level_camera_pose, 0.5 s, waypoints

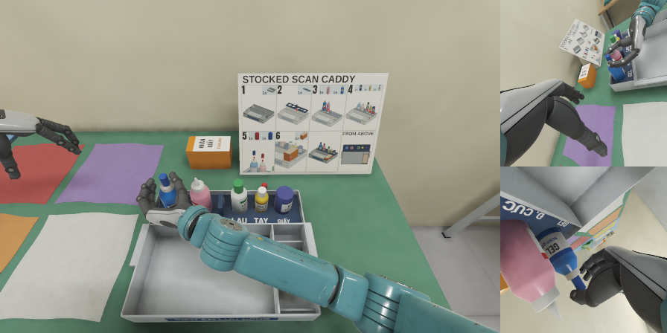R -195 412 316, -31 -5 95, -91 31 -28, 35, tips 15 24 124, 22 77 125, 4 70 125. L -422 349 323, 0 100 0, -76 0 -65, 95, tips 15 8 124, 21 -102 125, 4 -102 125. Base. Head 0 49. Camera 577, 0 75 66, 100 0 0
R451603329469495595409531472035t500500500i500500500m500500500 L395587331500600500424500435095t500500500i500500500m500500500 B500500500 E500500

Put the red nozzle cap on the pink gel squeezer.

R451603329469495595409531472046t500493500i500501500m500508500 E499500
